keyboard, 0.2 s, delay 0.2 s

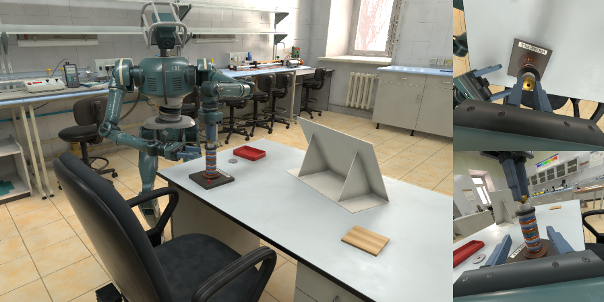R -140 500 1307, 95 -1 -30, -30 0 -95, 72. L -66 423 1284, 0 100 0, 64 0 -76, 22. Base. Camera 618, 0 35 94, 100 0 0

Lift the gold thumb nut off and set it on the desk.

L> e9 z10
